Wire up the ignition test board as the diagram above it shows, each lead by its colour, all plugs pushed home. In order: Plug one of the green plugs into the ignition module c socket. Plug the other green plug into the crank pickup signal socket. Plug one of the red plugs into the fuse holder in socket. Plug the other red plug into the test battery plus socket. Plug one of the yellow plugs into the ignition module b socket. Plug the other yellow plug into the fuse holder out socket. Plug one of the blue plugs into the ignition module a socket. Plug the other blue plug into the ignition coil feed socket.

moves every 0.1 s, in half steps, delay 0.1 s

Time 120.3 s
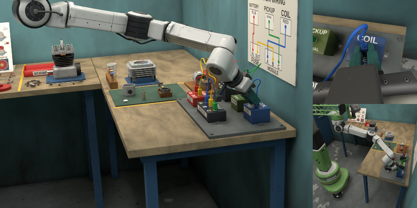C517 R582638681559573535551500414019e479566700

hold
hold
R498498499
R490484493
R479464489
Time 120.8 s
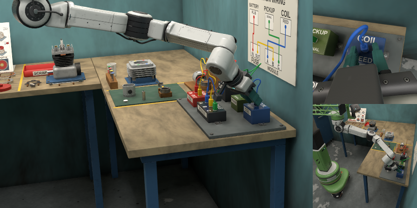C517 R581637681559573535551500414031e479566700

R467444481
R455434473e496458536
R443432466
R435438460
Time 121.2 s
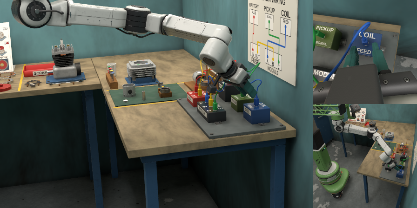C517 R575627677559573535551500414031e478560707

R433448459
R437458462e497474512
R448470469e498478506
R464482479e500484504
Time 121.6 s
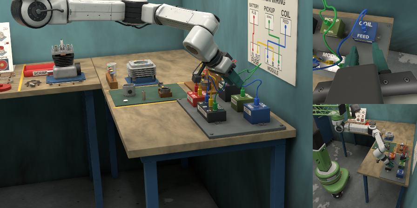C517 R561616669559573535551500414031e477553712

R482492491
R495496497
hold
hold
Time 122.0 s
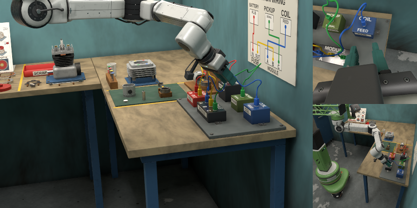C517 R557613666559573535551500414031e477551713

hold
hold
hold
hold
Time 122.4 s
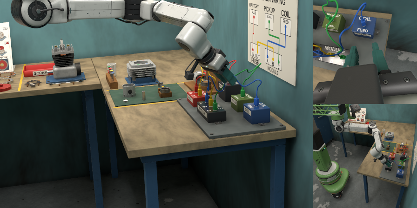C517 R557613666559573535551500414031e477551713

hold
hold
hold
hold
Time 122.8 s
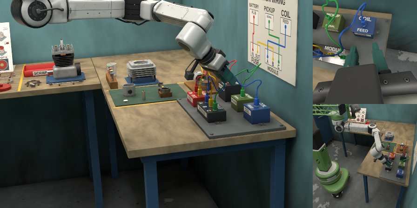C517 R557613666559573535551500414031e477551713

done
